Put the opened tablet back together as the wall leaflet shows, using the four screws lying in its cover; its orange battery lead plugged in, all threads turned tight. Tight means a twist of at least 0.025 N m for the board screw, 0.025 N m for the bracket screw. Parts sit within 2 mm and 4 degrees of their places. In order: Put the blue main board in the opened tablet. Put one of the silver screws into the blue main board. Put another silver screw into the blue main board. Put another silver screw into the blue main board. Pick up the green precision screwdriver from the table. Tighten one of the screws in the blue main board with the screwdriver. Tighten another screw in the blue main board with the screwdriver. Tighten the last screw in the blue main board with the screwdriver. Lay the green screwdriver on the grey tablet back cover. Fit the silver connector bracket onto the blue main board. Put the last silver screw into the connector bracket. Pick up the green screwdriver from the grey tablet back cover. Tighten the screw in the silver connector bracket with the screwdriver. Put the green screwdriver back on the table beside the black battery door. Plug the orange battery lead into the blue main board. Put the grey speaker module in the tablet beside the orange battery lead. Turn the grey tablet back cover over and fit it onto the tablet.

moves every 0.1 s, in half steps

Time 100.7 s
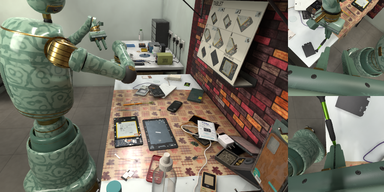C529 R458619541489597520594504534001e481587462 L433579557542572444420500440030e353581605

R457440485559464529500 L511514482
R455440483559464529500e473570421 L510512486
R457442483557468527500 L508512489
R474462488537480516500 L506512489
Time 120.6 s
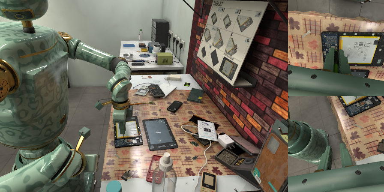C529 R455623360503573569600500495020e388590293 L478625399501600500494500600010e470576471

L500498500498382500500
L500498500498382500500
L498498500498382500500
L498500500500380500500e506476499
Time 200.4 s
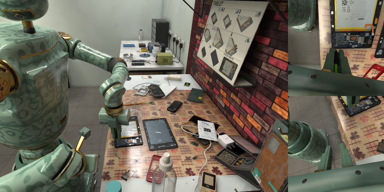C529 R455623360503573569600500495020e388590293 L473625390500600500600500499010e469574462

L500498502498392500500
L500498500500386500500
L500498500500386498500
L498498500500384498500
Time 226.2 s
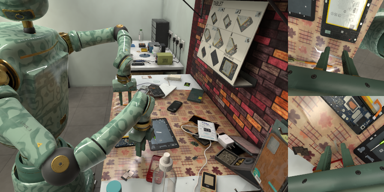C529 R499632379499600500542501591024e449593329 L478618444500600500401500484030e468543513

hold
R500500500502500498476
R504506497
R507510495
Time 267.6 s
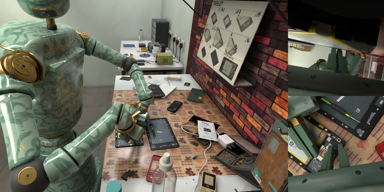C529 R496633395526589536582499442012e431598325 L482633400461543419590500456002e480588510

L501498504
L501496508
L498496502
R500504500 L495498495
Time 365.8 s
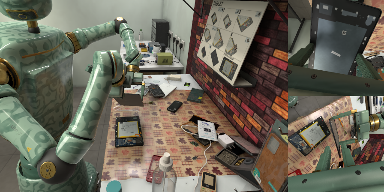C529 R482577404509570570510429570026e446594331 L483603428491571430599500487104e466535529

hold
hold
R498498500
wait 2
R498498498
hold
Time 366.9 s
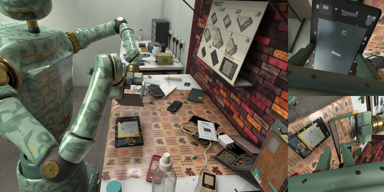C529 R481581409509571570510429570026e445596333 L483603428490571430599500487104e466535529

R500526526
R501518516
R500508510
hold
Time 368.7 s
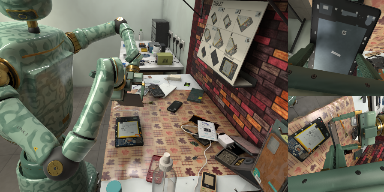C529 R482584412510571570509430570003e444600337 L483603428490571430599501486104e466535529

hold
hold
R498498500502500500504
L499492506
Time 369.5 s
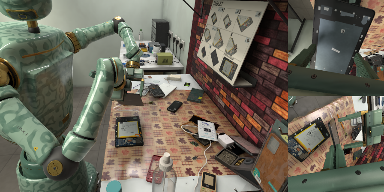C529 R482584412510571570509429570003e444600337 L484600431491571430599500486094e463535533

hold
hold
L503470528500500500460
L505442558500500500460
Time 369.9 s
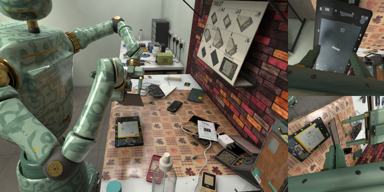C529 R482584412510571570509429570003e444600337 L485596435491571430599500487059e462535535

R498490500 L506428572500500500460
R498480500e511486502 L505432570500502500460
R500474500e514482502 L504446560501512492460
R500476500501506506500e514480498 L500464551499524482484e468520529
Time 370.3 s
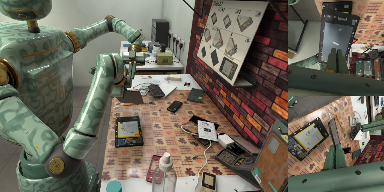C529 R482580412510571570510429570003e446598337 L486584448490571430598495481000e450534545

R498486500504528528500e508480485 L496486539501538471500
R498494500508552551500e502480475 L493502532502550463500
R500498498508566563500 L491512522501556457500
R500498498509568565500 L490518516501558455500
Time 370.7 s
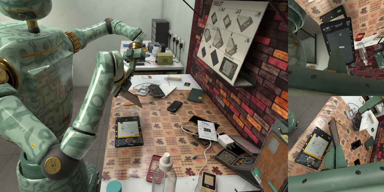C529 R482579412510571570559439554003e447593332 L485584454486574435581470449000e448538548

R500498500509568565500e500480476 L490522516501558455500
R498498500509568565500 L490524516501560455500
R498500500509568565500 L492524515501560453500
R498498500511568565500 L492524515501558453500
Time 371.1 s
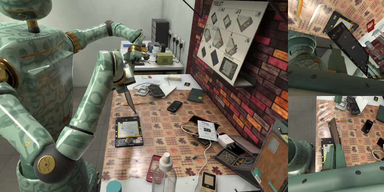C529 R482579412510571570596476511003e447588327 L483589458485579441538450422000e448541548

R500498498511568565500e499482480 L492524515501558455500
R500498498509568567500 L492524515501560455500
R498500500509568567500 L492524515501560455500
R498498500509568565500 L494522515501558453500
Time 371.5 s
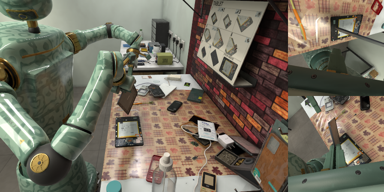C529 R482579412510571570590524463003e447583322 L482595461487584447485446418000e447545549

R498498500511568565500e497480482 L492522513501558453500
R500498498511568567500 L492524513501558453500
R500498498509568565500 L494524515503558455500
R498498500509568565500 L494522515503558455500
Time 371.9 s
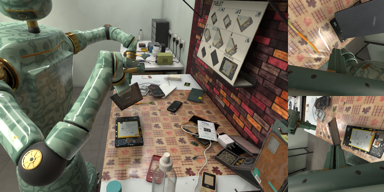C529 R482579412510571570541561432003e447578318 L481600464495587451436459435000e444548551

R498498500511568565500e498480488 L494522513501560455500
R500502498512562563500 L494522513501560455500
R502520489517534542500 L494522513501558453500
R505538481523504517500 L494522511501556455500
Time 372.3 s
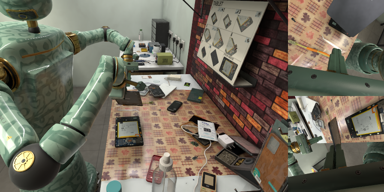C529 R482582411507567574493574434003e445576315 L479605467503587451406486470000e439551554

R506546475527488502500 L494528501500544465500
R508548472528486499500 L496536488501528480500e504504499
R508548474528486499500 L494542479500514490500
R508548474528486499500 L495544470
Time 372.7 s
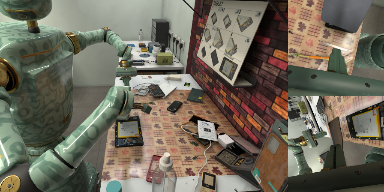C529 R484592405499550587499587450003e434590313 L478613464506586450401500488000e439553554

R508548474528486499500 L495548466
R508548474528486499500e468548517 L495548468
R508548472526486500500e477544522 L495548468
R506544475524486500500 L495544470
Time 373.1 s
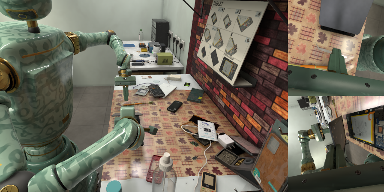C529 R486602399490532594503595468003e428600316 L477623457506586450401500488000e446556550

R504526485516492499500 L497528482
R501508496 L499508494
hold
hold
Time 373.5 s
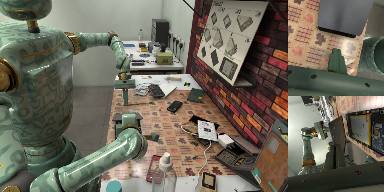C529 R486605398488527595504596473003e427602318 L477625455506586450401500488000e449558548

R500514502506500499500
R499528504510500500500
R497534507514500500500
R499530506512500498500
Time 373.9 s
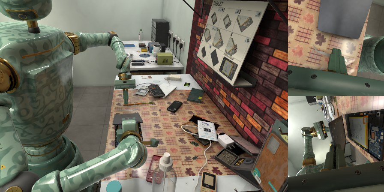C529 R486610399488520597504598480003e425606320 L477625455506586450401500488000e449558548

R501520504508500499500
hold
hold
R498498500
hold
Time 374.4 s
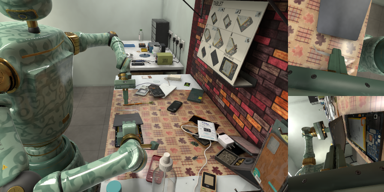C529 R487612399488518598505598482003e424607322 L477625455506586450401500488000e449558548

R498504498
R500510498
R500512498
R500512498
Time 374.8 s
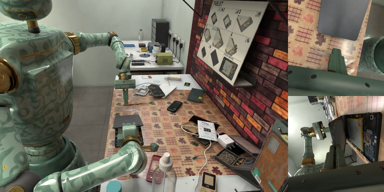C529 R487614399488518598505598482003e424608322 L477625455506586450401500488000e449558548

R499508494
R500502490
R500500488
R500500488
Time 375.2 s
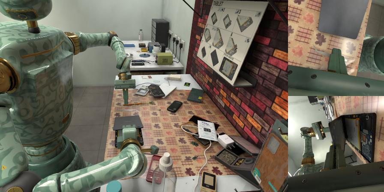C529 R487615397488518598505598483003e424608322 L477625455506586450401500488000e449558548

R501498492
hold
hold
hold
L502512486527500504500
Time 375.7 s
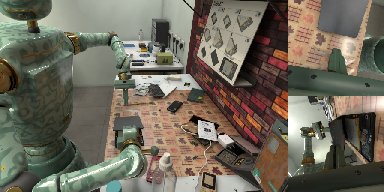C529 R487615396488518598505598482003e424607321 L477625455506586450401500488000e449558548

L504522473552500508500
L508524464564498508500e629466370
L505524469562498506500
L503528479545500505500
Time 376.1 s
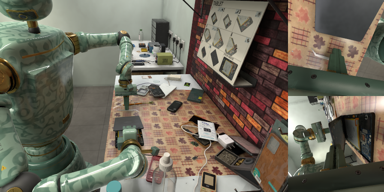C529 R487615396488518598505598482003e424607321 L478631449501599488401500487000e471553525

L502532486525500502500
L501530494510500500500
L500524498
L498512498500500500500
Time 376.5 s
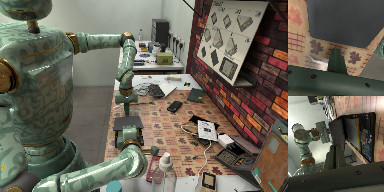C529 R487615396488518598505598482003e424607321 L479637447500600500401500487000e476554515

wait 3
L500502500
L500504500
hold
hold
L500502500
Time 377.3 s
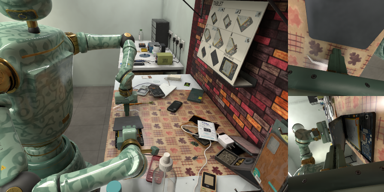C529 R487615396488518598505598482003e424607321 L478637447500600500401500487000e477554515

hold
hold
L499500494
L500500488
L502500486
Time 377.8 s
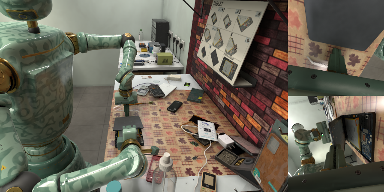C529 R487615396488518598505598482003e424607321 L478637446500600500401500487000e477554514

L500500488
L500500490
hold
L499500496
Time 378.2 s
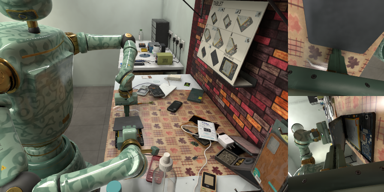C529 R487615396488518598505598482003e424607321 L479637444500600500401500487000e478554512

hold
hold
hold
R498500500500500500515
hold
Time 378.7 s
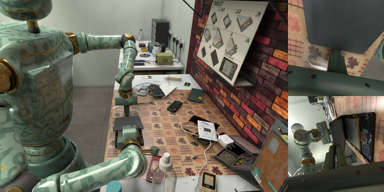C529 R487615396488518598505598482018e424607321 L479637444500600500401500487000e478554511

hold
hold
R502504498494500499500
R503516493484500499500
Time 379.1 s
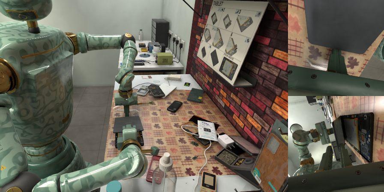C529 R487616396488521597505598479018e424607321 L479637444500600500401500487000e478554512

R502526489475500498500
R500532490473500496500
R500534490469500495500
R500534490465500496500
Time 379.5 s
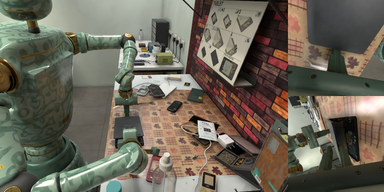C529 R488623394489541590507591459018e425604319 L479637444500600500401500487000e478554512

R501530492463500496500
R501526494465500496500
R501518494473500496500
hold
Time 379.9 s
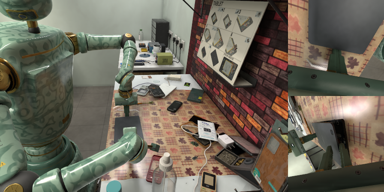C529 R488628392490560579509580441018e428601317 L479637444500600500401500487000e478554512

hold
hold
R500506500490500500500 L500500498
R502514498481500497500
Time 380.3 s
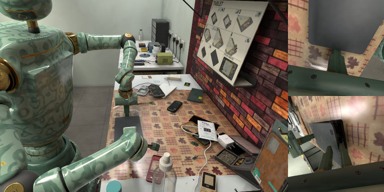C529 R488629392491564576509577437018e428600317 L479637444500600500401500487000e478554511

hold
R500502500496500499500
hold
hold
R500500500
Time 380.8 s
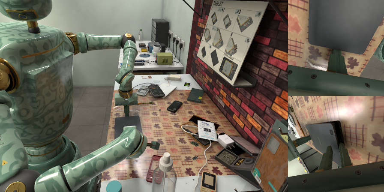C529 R488630392491567574510574434018e429599317 L479637444500600500401500487000e478554511

R502502498
R501504496498500500500
R501504494496500501500
R500504490 L500500498
